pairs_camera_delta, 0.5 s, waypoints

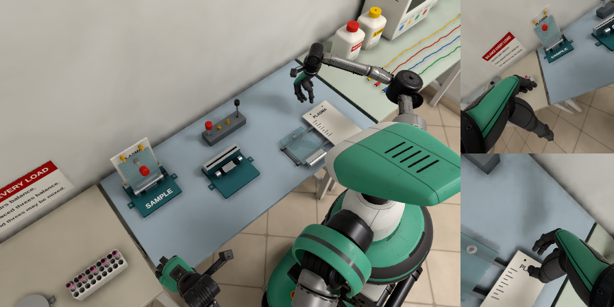R 316 -222 1432, 36 81 47, -49 -26 83, 32, tips 15 23 124, 24 70 125, 6 70 125, -10 40 66, -21 39 59. L -124 335 950, 3 53 85, 76 54 -36, 96, tips 15 12 123, 21 -106 124, 4 -106 125, -13 -107 122, -28 -104 102. Base. Camera 1201, -3 -53 -85

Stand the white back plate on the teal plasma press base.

R: position x=+43 y=+13 z=+45 rotation rx=+0.2 ry=+0.0 rz=-0.1 grip=-1 thumb thumb_x=+0 thumb_y=+0 thumb_z=+0 index index_x=+0 index_y=+0 index_z=+0 middle middle_x=+0 middle_y=+0 middle_z=+0 ring ring_x=+0 ring_y=+0 ring_z=-1 little little_x=+0 little_y=+0 little_z=+0 | L: position x=+0 y=+0 z=+0 | base forward=+0 left=+0 turn_left=+0.0
